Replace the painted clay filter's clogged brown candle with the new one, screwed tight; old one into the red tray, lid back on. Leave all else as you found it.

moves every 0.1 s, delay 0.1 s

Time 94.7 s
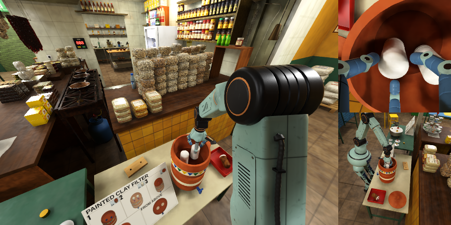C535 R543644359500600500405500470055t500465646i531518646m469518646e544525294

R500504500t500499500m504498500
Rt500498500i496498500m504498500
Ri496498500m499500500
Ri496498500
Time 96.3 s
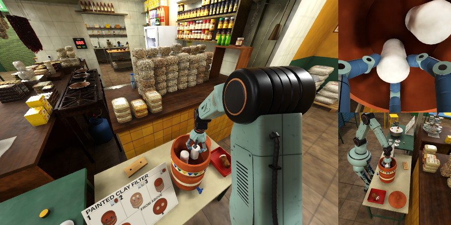C535 R543646360500600500447500585044t500468646i524514646m475515646e544525296

R501500499500554500500
R501500499500555500500
R501500499499554500500
R500500498499553500500
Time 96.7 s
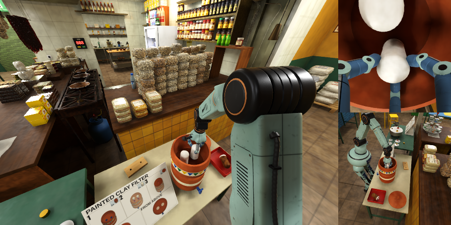C535 R543646360500600500527500596044t500468646i524515646m475516646e544525296

R500500498500553499500
R500500498500554499500
R500500498500553500500
R500500498500553500500
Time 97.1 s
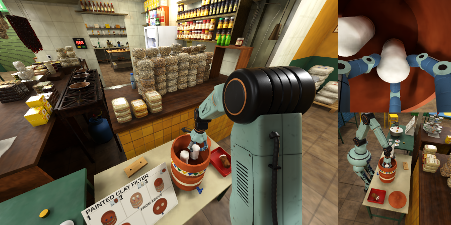C535 R544646360500600500588500547044t500468646i524515646m475516646e544526296

R499500498500553500500
R499500498500554500500
R499500498500553500500
R498500498500554500500
